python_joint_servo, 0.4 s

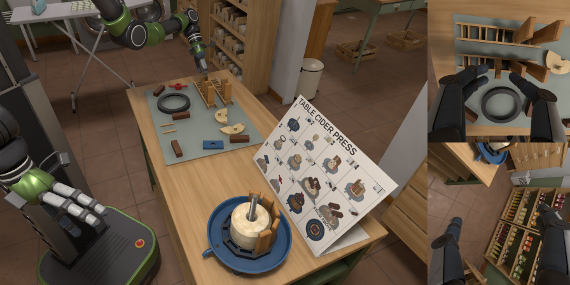R joints -8 -16 133 0 -106 0, 458 -169 295, 76 10 -64, 63 9 77, 126, tips 0 -75 146, 12 74 147, -12 74 147. L joints 87 22 66 38 -104 52, 195 725 143, 14 15 -98, 75 -66 0, 35, tips 0 26 146, 12 -26 146, -12 -25 146. Torso joints 822. Base. Camera 818 -306 773, -36 65 -67, 87 49 1
right.servo_j([-0.131, -0.288, 2.318, 0.001, -1.849, -0.003])
right.gripper.move(0.126)
right.move_thumb(0.000, -0.075, 0.146)
right.move_index(0.012, 0.074, 0.147)
right.move_middle(-0.012, 0.074, 0.147)
left.servo_j([1.511, 0.384, 1.154, 0.672, -1.823, 0.905])
left.gripper.move(0.035)
left.move_thumb(0.000, 0.026, 0.146)
left.move_index(0.012, -0.026, 0.146)
left.move_middle(-0.012, -0.025, 0.146)
torso.move(0.822)
base.move(0.000, 0.000, 0.000)

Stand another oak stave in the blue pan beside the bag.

left.servo_j([1.512, 0.402, 1.053, 0.660, -1.758, 0.852])
left.gripper.move(0.020)
left.move_thumb(0.000, 0.017, 0.146)
left.move_index(0.012, -0.019, 0.146)
left.move_middle(-0.012, -0.017, 0.146)
